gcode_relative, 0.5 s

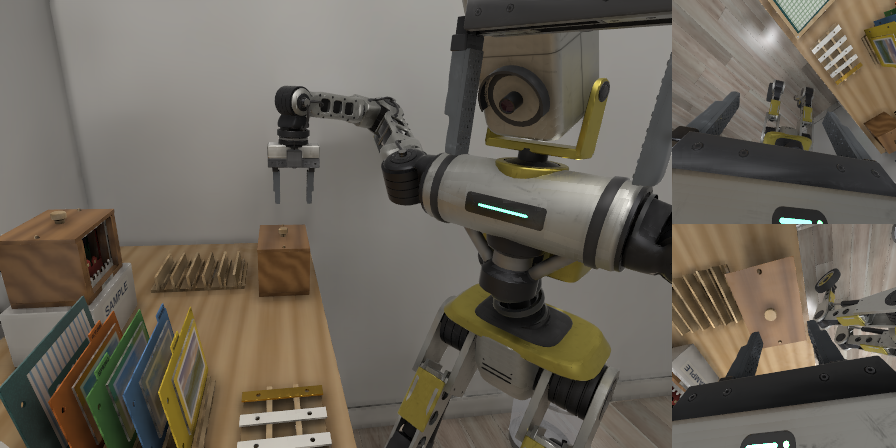R 163 -449 212, 0 0 -100, -84 55 0, 60. L 382 130 415, 0 0 -100, 0 -100 0, 110. Base. Camera 656 228 448, -64 -69 -33, -74 67 4

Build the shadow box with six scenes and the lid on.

T1 G91 G1 X-7.9 Y9.2 Z15.0
